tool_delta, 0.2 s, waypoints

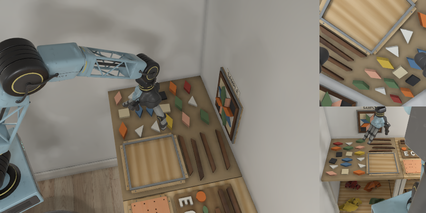R -83 1075 877, 0 100 0, -73 0 69, 131, tips 0 -79 176, 30 122 160, 0 75 178, -30 122 160. Base. Camera 1376, -3 76 65, 100 4 0

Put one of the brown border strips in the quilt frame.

R495422520500500445474t500511500i500503497m500483500r500503497
